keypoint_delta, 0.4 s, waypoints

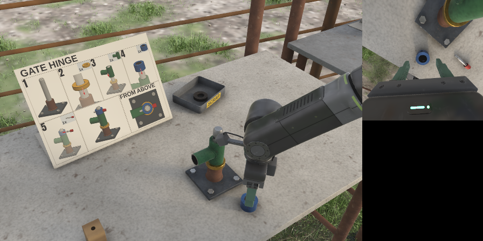R 177 678 569, 0 100 0, 27 1 96, 70. Camera 742, 0 62 78, 100 0 0

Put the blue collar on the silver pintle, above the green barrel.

R500549501508499497493500500
